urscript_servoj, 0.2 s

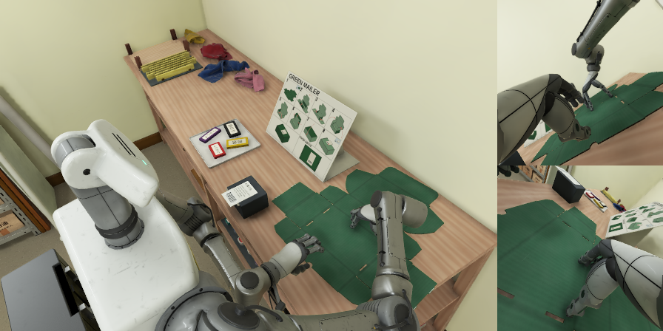R joints 47 23 -42 71 76 -69 -52, 679 -61 17, 1 1 -100, 4 100 1, 91, tips 10 -4 134, 25 103 137, 7 104 134, -11 108 131. L joints 27 18 -90 106 -55 -96 94, 457 -37 78, 69 0 -72, -72 0 -69, 51, tips 13 -17 134, 25 -85 136, 6 -85 135, -11 -85 131. Torso joints 797. Base. Camera 47 -455 1016, 37 64 -68, 79 -60 -13
servoj([0.8281, 0.4000, -0.7278, 1.2434, 1.3225, -1.2057, -0.9082]) # right
rq_move(31) # right
set_thumb([0.010, -0.004, 0.134]) # right
set_index([0.025, 0.103, 0.137]) # right
set_middle([0.007, 0.104, 0.134]) # right
set_ring([-0.011, 0.108, 0.131]) # right
servoj([0.4709, 0.3059, -1.5678, 1.8449, -0.9514, -1.6803, 1.6460]) # left
rq_move(129) # left
set_thumb([0.013, -0.017, 0.134]) # left
set_index([0.025, -0.085, 0.136]) # left
set_middle([0.006, -0.085, 0.135]) # left
set_ring([-0.011, -0.085, 0.131]) # left
set_torso([0.797])
set_base([0.000, 0.000, 0.0000])

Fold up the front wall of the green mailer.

servoj([0.8293, 0.3812, -0.7460, 1.1920, 1.3127, -1.1984, -0.9276]) # right
rq_move(38) # right
set_thumb([0.010, 0.000, 0.135]) # right
set_index([0.025, 0.107, 0.137]) # right
set_middle([0.006, 0.106, 0.136]) # right
servoj([0.4676, 0.2973, -1.5769, 1.8093, -0.9710, -1.6688, 1.6688]) # left
rq_move(169) # left
set_thumb([0.013, -0.027, 0.133]) # left
set_index([0.025, -0.079, 0.135]) # left
set_middle([0.006, -0.082, 0.135]) # left
set_ring([-0.011, -0.081, 0.131]) # left
set_torso([0.796])
set_base([0.000, 0.000, -0.0001])
